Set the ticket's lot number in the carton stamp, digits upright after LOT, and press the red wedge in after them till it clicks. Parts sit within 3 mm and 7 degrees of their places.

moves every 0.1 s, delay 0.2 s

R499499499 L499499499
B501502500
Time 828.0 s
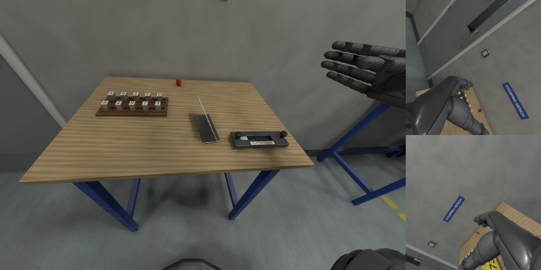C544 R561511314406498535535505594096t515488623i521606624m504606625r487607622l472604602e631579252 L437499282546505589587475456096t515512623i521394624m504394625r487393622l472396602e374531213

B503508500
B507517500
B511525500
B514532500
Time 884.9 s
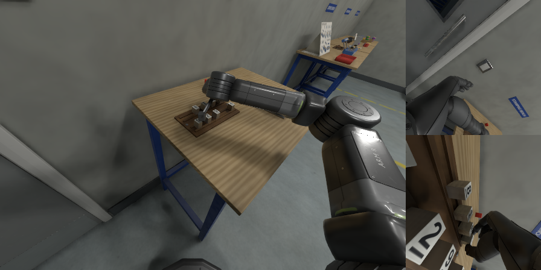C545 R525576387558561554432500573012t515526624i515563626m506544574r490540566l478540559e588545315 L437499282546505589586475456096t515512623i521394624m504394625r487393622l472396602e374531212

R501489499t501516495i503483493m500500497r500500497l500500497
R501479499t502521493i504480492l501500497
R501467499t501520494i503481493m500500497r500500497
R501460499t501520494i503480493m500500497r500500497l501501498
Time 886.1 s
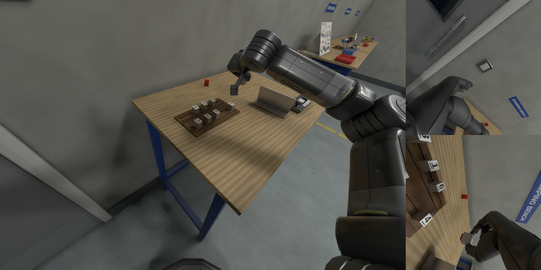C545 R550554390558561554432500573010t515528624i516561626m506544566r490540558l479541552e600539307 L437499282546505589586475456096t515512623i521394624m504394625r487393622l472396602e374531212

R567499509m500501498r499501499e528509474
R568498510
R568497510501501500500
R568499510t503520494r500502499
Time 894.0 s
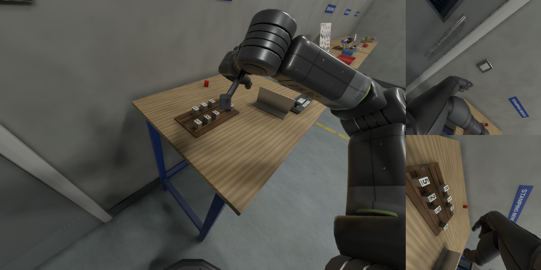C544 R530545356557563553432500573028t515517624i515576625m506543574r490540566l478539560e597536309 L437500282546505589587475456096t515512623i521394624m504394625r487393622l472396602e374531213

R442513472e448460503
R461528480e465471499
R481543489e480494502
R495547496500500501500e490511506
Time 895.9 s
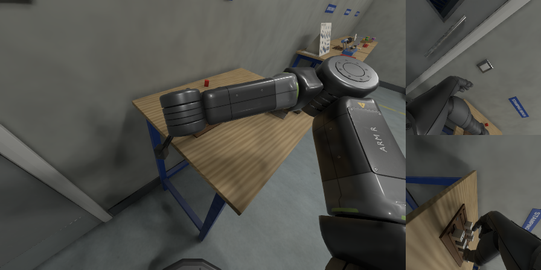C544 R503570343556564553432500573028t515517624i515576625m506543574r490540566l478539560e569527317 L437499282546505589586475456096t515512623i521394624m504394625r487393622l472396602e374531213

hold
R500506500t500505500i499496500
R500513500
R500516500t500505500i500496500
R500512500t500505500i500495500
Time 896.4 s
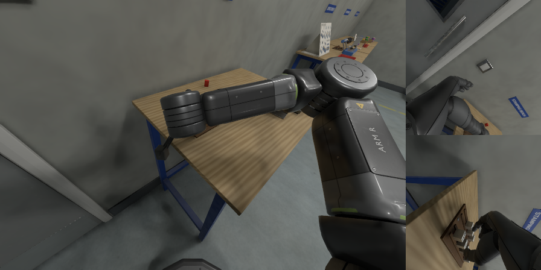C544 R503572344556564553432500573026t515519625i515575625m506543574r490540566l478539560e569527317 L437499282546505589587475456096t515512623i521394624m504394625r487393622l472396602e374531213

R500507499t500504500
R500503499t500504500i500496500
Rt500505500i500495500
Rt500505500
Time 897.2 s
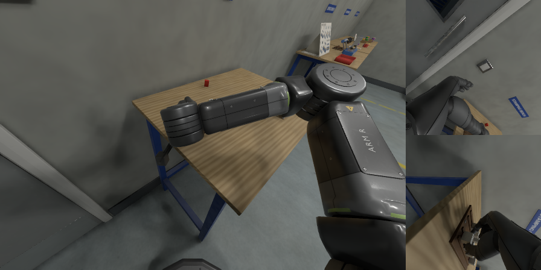C544 R503577344556564553432500573011t515529625i515566626m507543574r490540566l478539560e568530318 L437499282546505589586475456096t515512623i521394624m504394625r487393622l472396602e374531213

R501489499t502515495i503485495m500500497r500500497l501500497
R501478499t502520493i503481493
R501465499m500500497r500500497e503482494
R503457500t502520493i503481493m500500497r500500497l500500498e507480492
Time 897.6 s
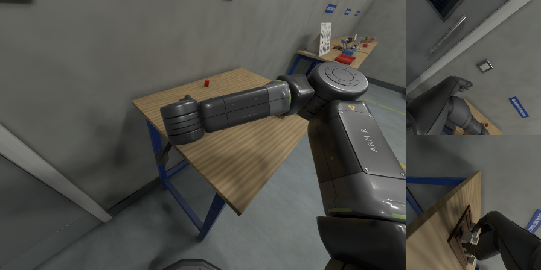C544 R503574344556563553432500573009t515530624i516564625m507544572r490540564l479539558e568530318 L437499282546505589586475456096t515512623i521394624m504394625r487393622l472396602e374531213

R513456505m500500497l500500498e518482490
R526460512m500500497r500500497l500500498e530488488
R544474521m500500497r500500497l501501498e548501486
R558489527e559513483
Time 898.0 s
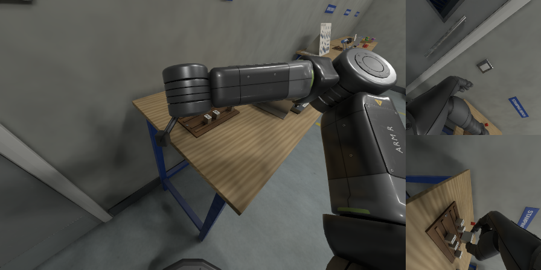C544 R506558345556564553432500573008t515531624i517564625m507544569r490540561l479540555e572523316 L437500282546505589586475456096t515512623i521394624m504394625r487393622l472396602e374531213

R566498530m500500497r500501497l500501498e563520478
R566499530e559524475
R566500530e555525471
R566499531m500501498r499501499l500501499
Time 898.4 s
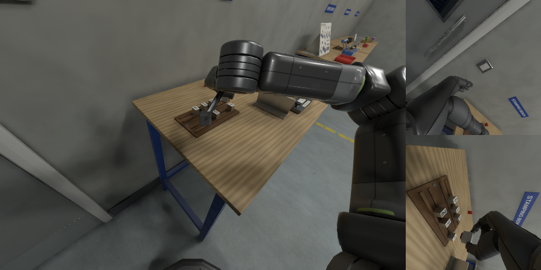C544 R528554356556564553432500573008t515531624i517564625m507544565r490541558l479541553e593526308 L437499282546505589586475456096t515512623i521394624m504394625r487393622l472396602e374531212

R565499530
R565498530
R565499530r500501499l500500499
R565499530
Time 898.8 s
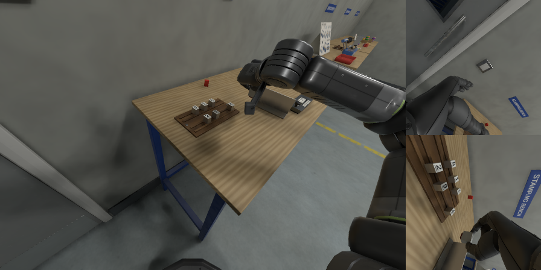C544 R554554368556564553432500573009t515531624i517564625m507545563r490542557l478542552e612536297 L437499282546505589586475456096t515512623i521394624m504394625r487393622l472396602e374531213

R565498531
R564498530
R565498530t503519493r500501500
R565498529e506503492
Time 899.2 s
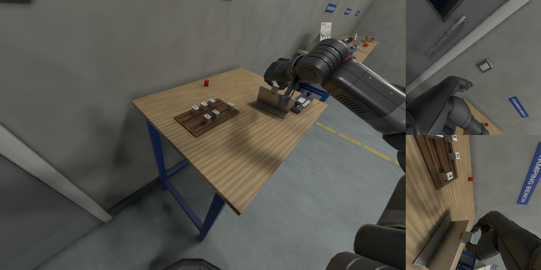C544 R580554381556564552432500573009t515531624i517564625m507545563r490542556l478542551e622543287 L437499282546505589587475456096t515512623i521394624m504394625r487393622l472396602e374531213

R565498530e502500497
R564498530e499497503
R564499530e494496509
R562499529e490493514
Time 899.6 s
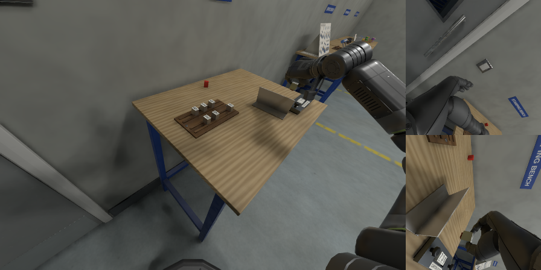C544 R606555394556564552432500573009t516531624i517564625m507545563r490543556l478542551e624546284 L437500283546505589587475456096t515512623i521394624m504394625r487393622l472396602e373531213

R554506526e490494515
R543516521e490497515
R526526512e495502509
R510530504
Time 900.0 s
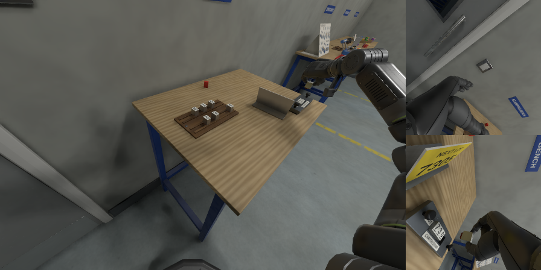C544 R630558405556564552432500573009t516531624i517564625m507545563r490543556l478542551e621544288 L437500283546505589587475456096t515512623i521394624m504394625r487393622l472396602e373532212

R500525500
R498518498
R498510499t503519494i501481493
R499504499
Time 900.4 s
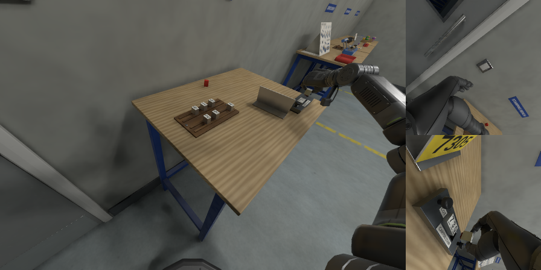C544 R635568407556564553432500573009t516531624i517564625m507545563r490543556l478542551e620545289 L437499282546505589587475456096t515512623i521394624m504394625r487393622l472396602e373531212

hold
hold
hold
hold
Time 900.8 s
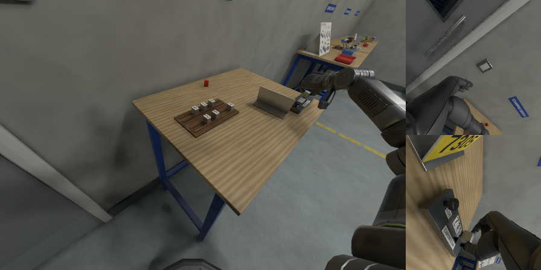C544 R635570407556564553432500573009t517531624i515564625m507545563r490543556l478542551e620546289 L437500282546505589587475456096t515512623i521394624m504394625r487393622l472396602e373531212

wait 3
R498498498
R497498498
hold
Rt500519494
hold
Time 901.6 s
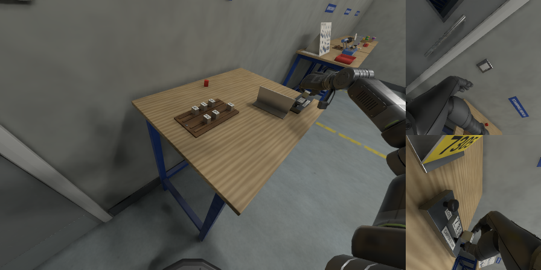C544 R635570407556564553432500573009t518531624i515564625m507545563r490543556l478542551e620546289 L437500282546505589587475456096t515512623i521394624m504394625r487393622l472396602e373531212

hold
R500499498499498499500
R502500498496495497500
R502502498495494496500
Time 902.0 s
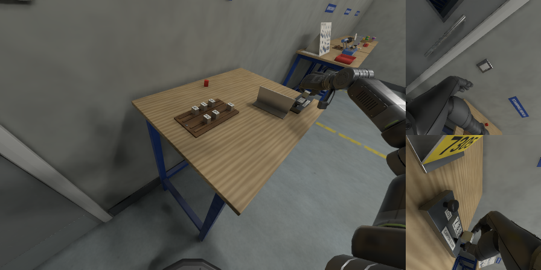C544 R635570407556564553432500573009t517531624i515564625m507545563r490543556l478542551e621546289 L437500282546505589587475456096t515512623i521394624m504394625r487393622l472396602e373531212

R501503498
R500505498
R500504498
R499504499
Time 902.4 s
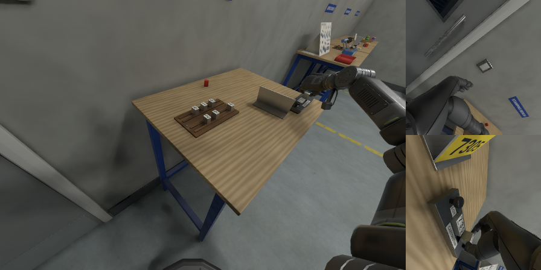C544 R635572407556564553427506569009t517531624i515564625m507545563r490543556l478542551e620546290 L437500282546505589587475456096t515512623i521394624m504394625r487393622l472396602e373531212

R499504499
R498504498
R498504497
R498503496t500519494
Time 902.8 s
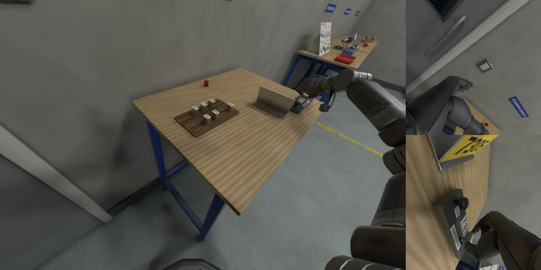C544 R635574407556564553427506569009t517531624i515564625m507545563r490543556l478542551e620546290 L437500282546505589587475456096t515512623i521394624m504394625r487393622l472396602e373531212

R497502496
R497500497
R498500497
R498500498
